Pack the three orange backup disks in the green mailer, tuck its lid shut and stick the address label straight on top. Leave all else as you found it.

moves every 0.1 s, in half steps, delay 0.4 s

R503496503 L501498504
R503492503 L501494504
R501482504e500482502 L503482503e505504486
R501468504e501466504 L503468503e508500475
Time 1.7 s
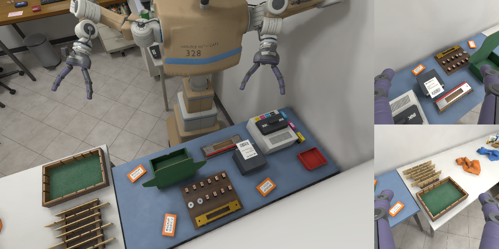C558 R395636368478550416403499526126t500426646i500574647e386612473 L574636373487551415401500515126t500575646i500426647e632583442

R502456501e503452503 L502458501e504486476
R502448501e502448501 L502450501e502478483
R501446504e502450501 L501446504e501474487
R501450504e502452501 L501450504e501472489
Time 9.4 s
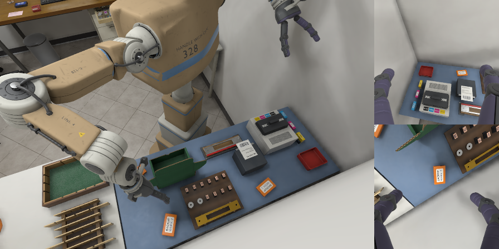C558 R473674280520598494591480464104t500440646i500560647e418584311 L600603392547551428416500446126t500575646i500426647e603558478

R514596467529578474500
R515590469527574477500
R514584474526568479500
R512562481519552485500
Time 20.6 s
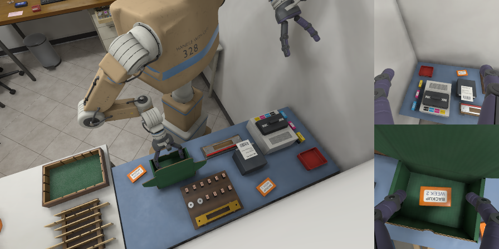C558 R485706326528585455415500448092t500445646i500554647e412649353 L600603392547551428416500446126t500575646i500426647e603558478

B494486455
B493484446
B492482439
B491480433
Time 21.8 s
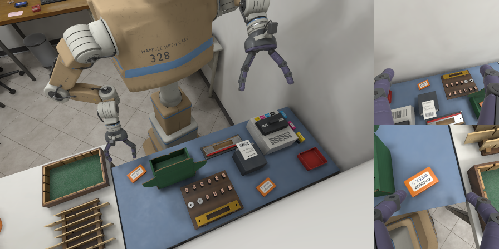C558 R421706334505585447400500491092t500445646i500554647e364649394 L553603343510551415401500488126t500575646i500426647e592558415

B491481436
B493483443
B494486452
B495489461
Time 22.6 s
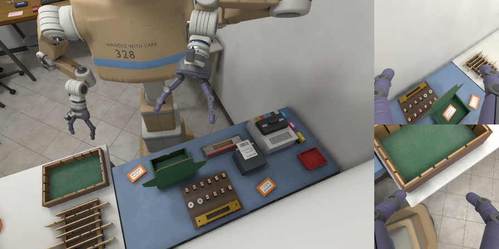C558 R372706363484585449405500530092t500445646i500554647e344649438 L497603321476551417404500527126t500575646i500426647e563558374

hold
hold
hold
hold
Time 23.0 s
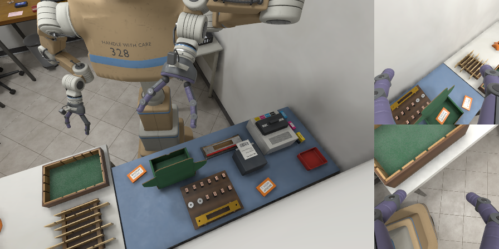C558 R367706368482585450406500534092t500445646i500554647e343649443 L490603319472551419405500532126t500575646i500426647e560558371

L503498503507502511500t500491500i500510500e528510512
L507500502515502525500t500488500i500512500
L515502502524504547500t500489500i500511500
L519504501533508564500t500498501i500503501
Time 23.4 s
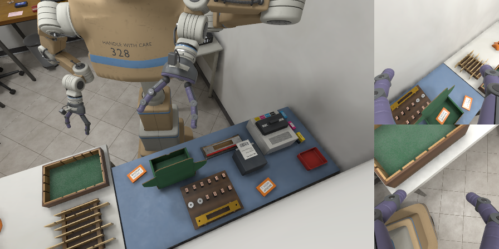C558 R367706368482585450406500534092t500445646i500554647e343649443 L491603319472551419405500532126t500575646i500426647e560558371

L523504500539508573500t500491502i500516502
L523504500541508578500t500501500i500502500
L519504501541510580500t500499499
L516506500541510578500t500501499i500500499
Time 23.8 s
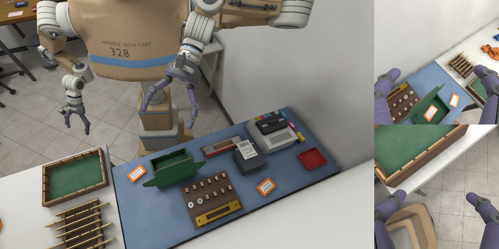C558 R367706368482585450406500534092t500445646i500554647e343649443 L492604320458553427409472532108t500563646i500438647e577571377

L518506499541508580500t500489501i500517500
L518508499541508580500t500497500i500504500
L518510499541508580500t500501499i500494499e509552529
L515510502541510580500e502550516
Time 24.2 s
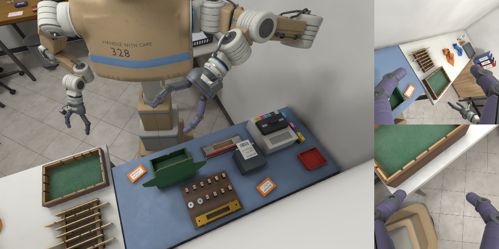C558 R368705368481585450406500534092t500445646i500554647e343649443 L495605320427541446442421519103t500562647i500442648e591591390

L513510503541510580500e495556503
L511512503543508580500
L511512503543508582500t500501500
L509510504541508580500
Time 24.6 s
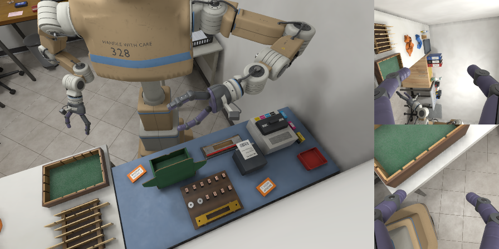C558 R367706368481585450406500534092t500445646i500554647e343649443 L499606319409507458497400491096t500558647i500446648e594603398

L510512506543510582500
L510512506543510582500
L512514505541508580500
L519520503541508580500
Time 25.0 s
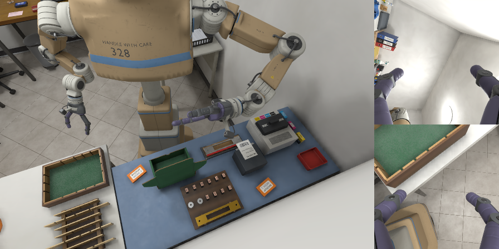C558 R367706368481585450406500534092t500445646i500554647e343649443 L502608319413472460543417464103t500560646i500441647e592613397

L538536503542510582500e445586518
L556550500540510583500e445576528
L570564499540512583500
L576570499537512581500
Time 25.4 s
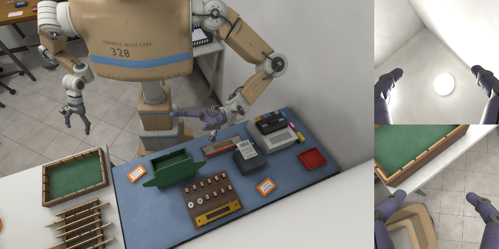C558 R367706368481585450406500534092t500445646i500554647e343649443 L506611320440439448576477439104t500561646i500440647e580637398

L582576498538512583500
L582572498537510581500
L581572496537510581500
L580572496535508582500
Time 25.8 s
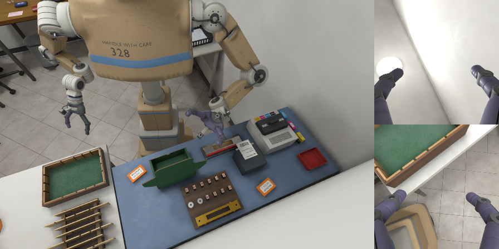C558 R367706368481585450406500534092t500445646i500554647e343649443 L520622319474432432565540435104t500561646i500440647e570651406

L575578495531500581500
L571582494526490580500e457530536
L566586492522478577500
L564592490522472577500
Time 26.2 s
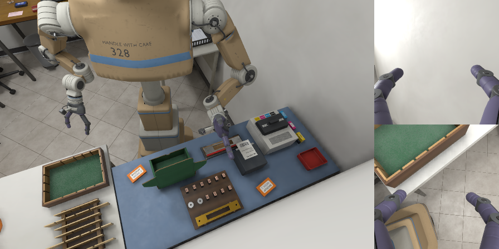C558 R367706368481585450406500534092t500445646i500554647e343649442 L539639317505448415521584450104t500561646i500440647e566656416

L561592489521468575500
L561592489521468575500
L561590489519468576500
L561588489519468574500
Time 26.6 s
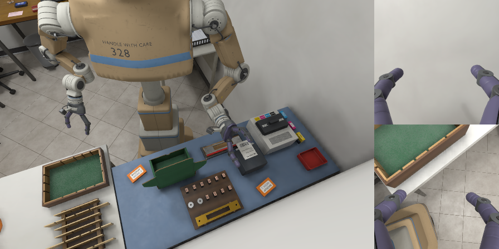C558 R367706368481585450406500534092t500445646i500554647e343650443 L555658315537476410473590466104t500561646i500440647e556662421

L565590488519468574500e495498464
L567590487519468576500
L567588489521470573500
L572588490521468575500
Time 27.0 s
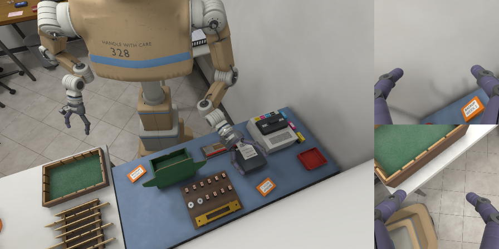C558 R367706368481585450406500534092t500445646i500554647e343650443 L569680313559516421436569466104t500561646i500440647e548665417

L570584492518470572500
L561578495517474566500
L545564497513480552500
L526540496509488535500
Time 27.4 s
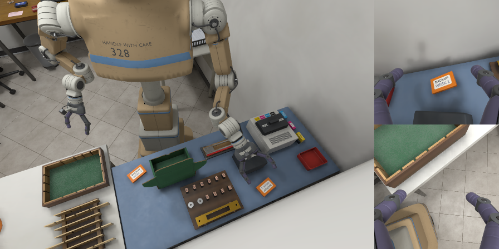C558 R367706368481585450406500534092t500445646i500554647e343650443 L584701310555559441417533456104t500561646i500440647e548664408

L512516499504494517500
hold
hold
hold
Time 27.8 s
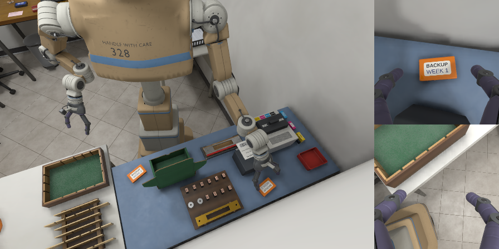C558 R367706368481585450406500534092t500445646i500554647e343649443 L595718309534584458418503442104t500561646i500440647e546659393

hold
hold
L500494502
hold
